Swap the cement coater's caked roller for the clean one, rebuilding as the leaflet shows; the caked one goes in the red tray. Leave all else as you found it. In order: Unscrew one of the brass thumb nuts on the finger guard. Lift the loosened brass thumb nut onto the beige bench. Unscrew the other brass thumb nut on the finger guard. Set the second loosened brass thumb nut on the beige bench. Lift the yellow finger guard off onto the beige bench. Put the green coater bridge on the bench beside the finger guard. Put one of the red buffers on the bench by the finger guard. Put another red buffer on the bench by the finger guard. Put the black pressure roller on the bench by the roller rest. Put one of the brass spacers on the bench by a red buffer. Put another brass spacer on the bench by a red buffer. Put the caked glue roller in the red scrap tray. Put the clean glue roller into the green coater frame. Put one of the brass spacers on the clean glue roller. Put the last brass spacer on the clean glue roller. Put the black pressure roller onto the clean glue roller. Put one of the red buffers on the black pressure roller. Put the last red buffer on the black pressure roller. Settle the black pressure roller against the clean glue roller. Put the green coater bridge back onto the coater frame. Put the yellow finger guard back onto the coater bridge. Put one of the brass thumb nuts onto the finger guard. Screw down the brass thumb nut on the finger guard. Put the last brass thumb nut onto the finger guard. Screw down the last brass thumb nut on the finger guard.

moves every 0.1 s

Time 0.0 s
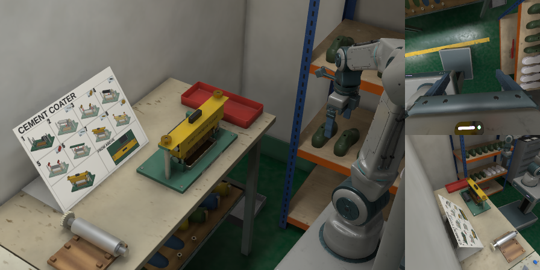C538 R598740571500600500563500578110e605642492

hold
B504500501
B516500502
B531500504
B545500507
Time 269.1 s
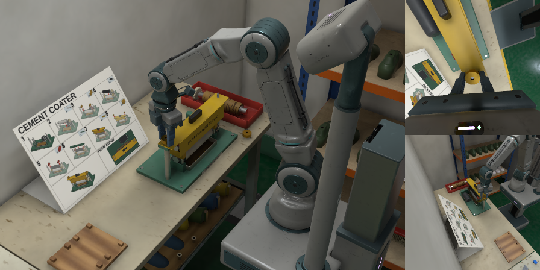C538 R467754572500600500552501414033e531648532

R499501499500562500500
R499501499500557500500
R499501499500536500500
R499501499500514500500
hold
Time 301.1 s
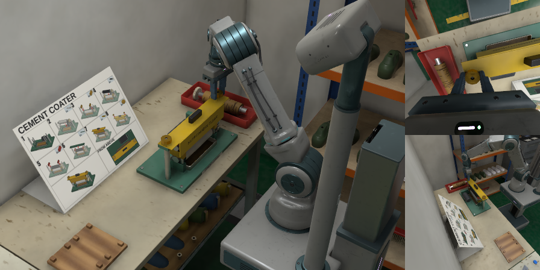C538 R510754634499600501431500427032e515660552

hold
R501502500499500500500
hold
hold
R500500500500500500500
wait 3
R501501500499493500510
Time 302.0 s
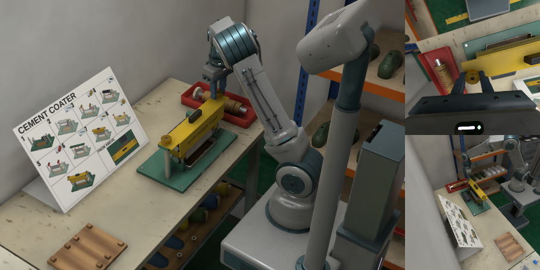C538 R510754634499600501431500428032e515660552

R502502500499484500509
R501502500499466500500
R500500499500449500500
R500499499501440500500
R500499500501438500500
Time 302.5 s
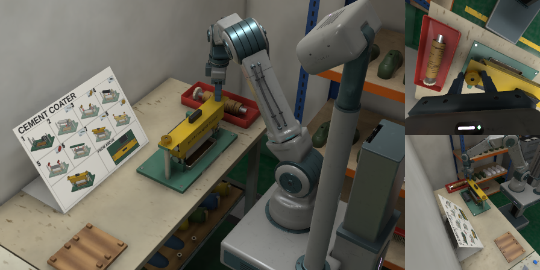C538 R510754634500600501503501400041e521658554

R500500500500438500500
R500500501500438500500
R500500500500439501500
R500499500500439501500
R500499500500438500500
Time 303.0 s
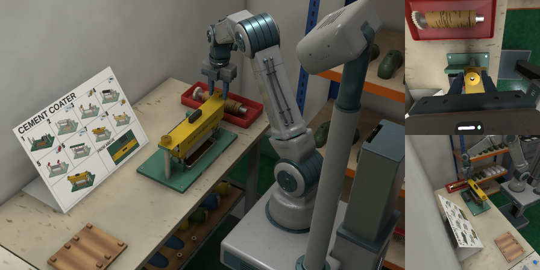C538 R510754634499600500591501459041e529656557

R500500500501438500500
R500500500500439500500
R500499500500439500500
R500500500500438500500
R500500500501438500500
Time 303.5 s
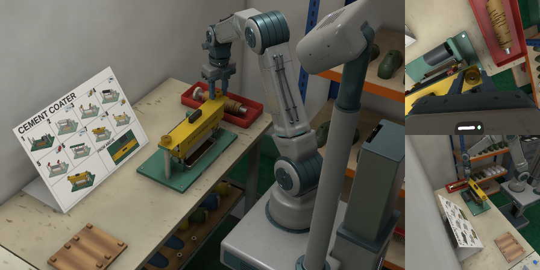C538 R510754634500600500576500565041e536655559

R500500500501439500500
R500500500500439500500
R500500500500439500500
R500500500500438500500
R500499500500438500500
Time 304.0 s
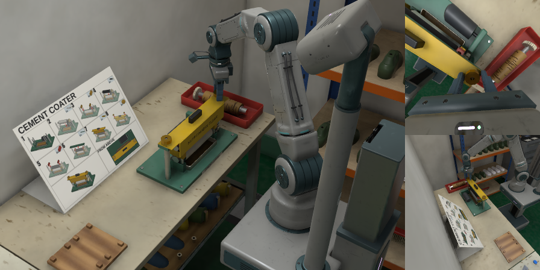C538 R510754634500600500474500597041e542655562

R500500500500439500500
R500500500500439500500
R500500500500438500500
R500500500500438501500
R500500500500443501500
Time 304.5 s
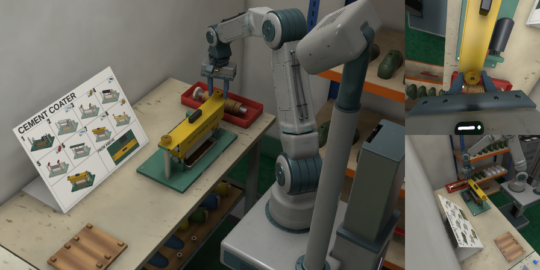C538 R510754634500600500402500519041e547655565

R500500500501464500500
R500500500501487500483
R500500500500504500500
R500499500500515500500
R500500500500534500500
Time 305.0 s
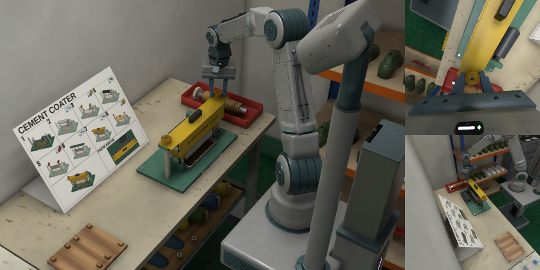C538 R510754634500600500401500513032e548655565

R500500500500551500500
R500500500499560500500
R500500500499562500490
R500500500500562500500
R500500500500561500500
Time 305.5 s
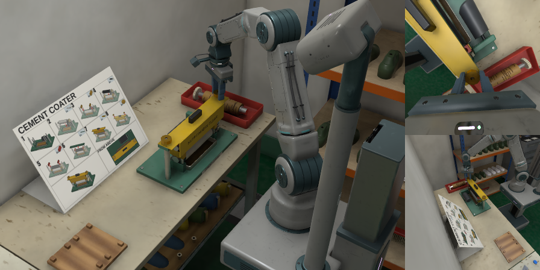C538 R510754634500600500466500594032e543655563

R500500500500561500500
R500500500500562500500
R500500500499562500500
R500500500499562500500
R500500500499561500500
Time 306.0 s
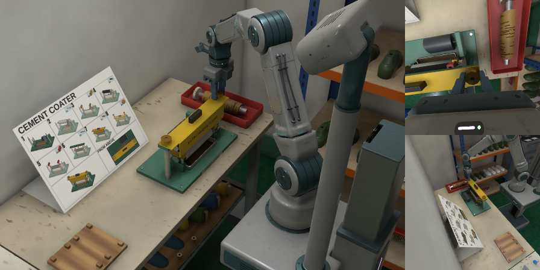C538 R510754634500600501570500572032e538655560

R500501500499561500500
R500501500499562500500
R500501500499562501500
R500501500499562501500
R500501500499562501500
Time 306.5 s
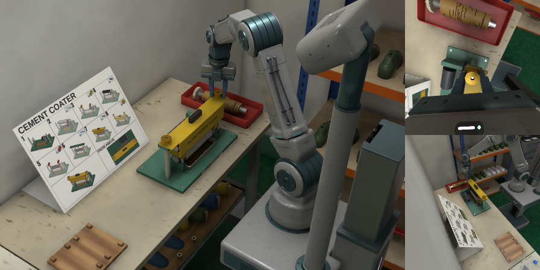C538 R510754634500600501595500468032e531655558

R500501500499562501500
R500501500499561501500e484504495
R501501500499561500500
R501501500500562500500
R501502500500562500500
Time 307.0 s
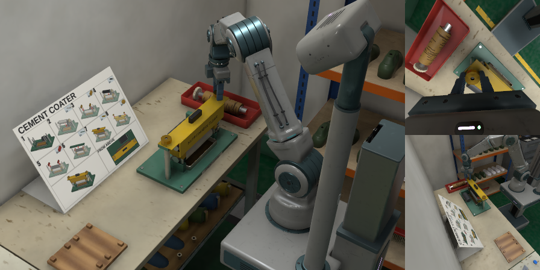C538 R510754634500600500524500403032e523657555

R501502500499562500500
R501502500499562500500
R501502500499557499500
R501502500499536499500
R501502500499514500500
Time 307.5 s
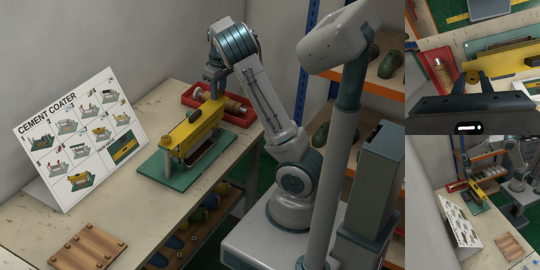C538 R510754634500600501431500427032e516660552

hold
R501502500499500500500
R500500500500500500500
hold
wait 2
R501501500499493500510
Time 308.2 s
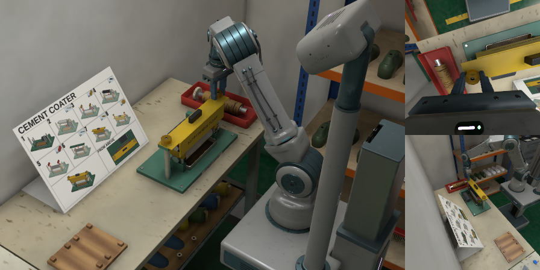C538 R510754634500600501431501427032e515660552

R501501500499484500509
R501502500499466500500
R500500500500449500500
R501500500500440500500
R500500499500438501500
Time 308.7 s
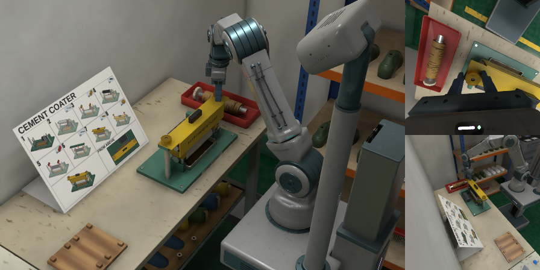C538 R510754634500600500503500400041e521658554

R499500500500438501500
R499500500501438501500
R500500500501438500500
R500500499500439500500
R500500500500439500500
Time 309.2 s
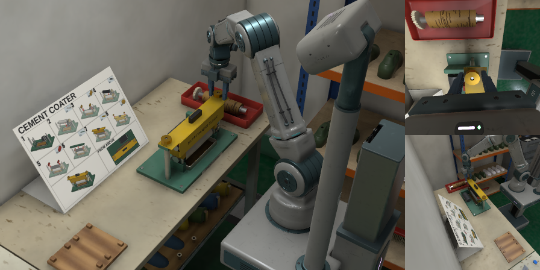C538 R510755634500600500591500459041e529656557

R500499501500438500500
R500499500501438500500
R500500500501439500500
R500500500500439500500
R500500500500438500500
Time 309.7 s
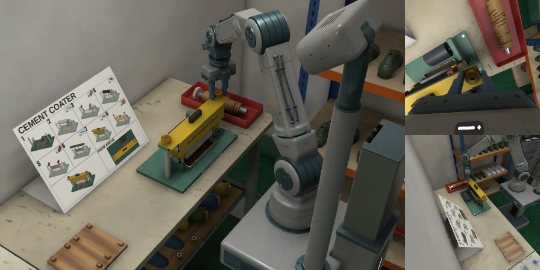C538 R510755634500600500583500556041e536655559

R500500500500438500500
R500500500500439500500
R500500500500439500500
R500500500500438500500
R500499500501438500500
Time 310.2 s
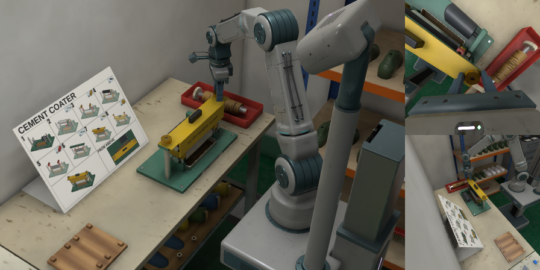C538 R510755634500600500485500599041e542655562

R500499500500439501500
R500500500500439500500
R500500500501439500500
R500500500501438500500
R500500500500442500500
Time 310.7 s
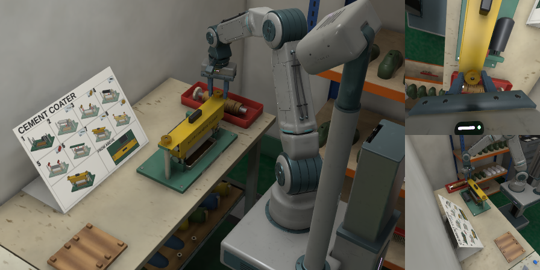C538 R510754634500600501405500530041e548655565

R500500500500463500500
R500500500500487500484
R500499500500504500500
R500500500500515500500
R500500500500533500500
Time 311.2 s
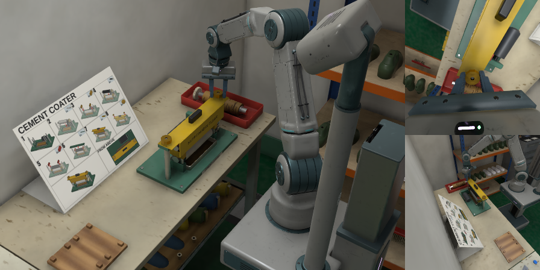C538 R510755634500600500401500513032e549655565

R500500500500550500500
R500500500500558500500
R500500500500559500490
R500500500499559501500
R500500500499560501500
